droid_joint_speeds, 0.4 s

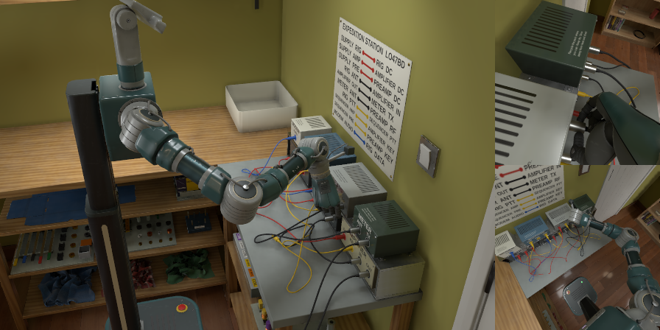R joints 60 44 -63 88 46 -95 145, 627 -250 124, 39 31 -87, -14 -91 -39, 5, tips 14 34 104, 18 62 109, 6 45 63, -11 43 56, -22 42 51. Torso joints 732. Base. Camera 70 -1412 1031, 19 84 -51, 97 -23 -1

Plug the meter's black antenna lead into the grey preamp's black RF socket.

[-0.01, 0.07, 0.03, 0.12, 0.03, -0.04, 0.01, 0.87, 0.002, -0.014, 0.004, -0.004, 0.012, -0.002, 0.000, -0.003, 0.010, 0.001, -0.003, 0.005, 0.001, -0.004, 0.004, 0.000, 0.000, 0.000, 0.000]
